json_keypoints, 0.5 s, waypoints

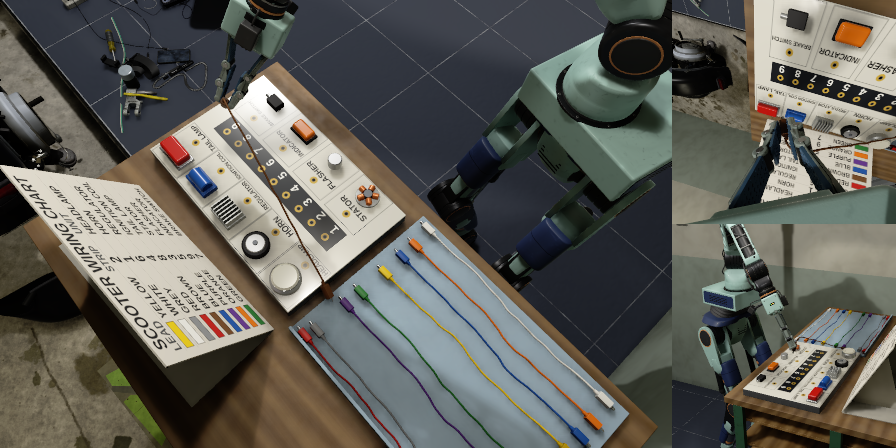R 595 -341 190, 51 0 -86, -55 77 -33, 13. Base. Camera 729 269 945, -21 -35 -91, -87 50 1
{"arm": {"points": [532.9, -340.8, 293.3, 603.7, -353.8, 195.9, 585.6, -328.5, 184.9]}, "base": [0.0, 0.0, 0.000]}

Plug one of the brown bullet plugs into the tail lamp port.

{"arm": {"points": [587.8, -422.6, 218.5, 662.8, -408.1, 125.4, 655.1, -389.4, 124.3]}, "base": [0.0, -0.1, 0.000]}
